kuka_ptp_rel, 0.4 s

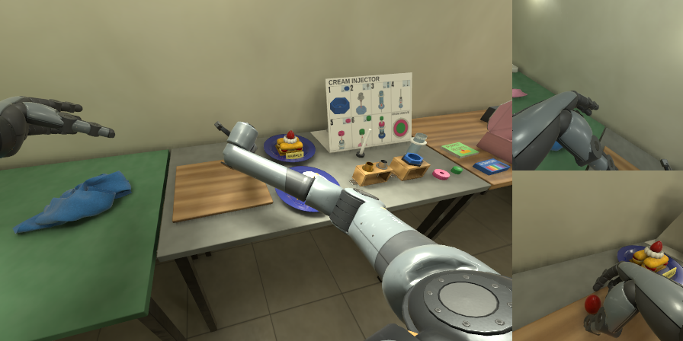R joints 48 37 -42 78 22 -74 108, 763 -224 35, 37 32 -87, 54 -84 -8, 28, tips 17 15 123, 26 77 125, 6 44 75, -13 40 67. L joints 48 69 -12 121 -123 70 -75, 573 111 332, 49 -70 -52, -84 -55 -5, 96, tips 17 13 122, 29 -106 123, 6 -107 125, -18 -107 121. Torso joints 587. Base. Head -23 39. Camera 129 -34 502, 71 -31 -63, -40 -92 0

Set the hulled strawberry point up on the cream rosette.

R: PTP_REL {A1 -0.42, A2 0.00, A3 -0.06, A4 0.06, A5 -0.26, A6 0.32, A7 0.17}
R: GRIP(25.9)
R: SET_thumb({thumb_x -0.1, thumb_y 2.7, thumb_z 0.0})
R: SET_index({index_x 0.2, index_y -2.1, index_z 0.1})
L: PTP_REL {A1 0.08, A2 -0.03, A3 -0.04, A4 0.03, A5 -0.04, A6 0.07, A7 0.04}
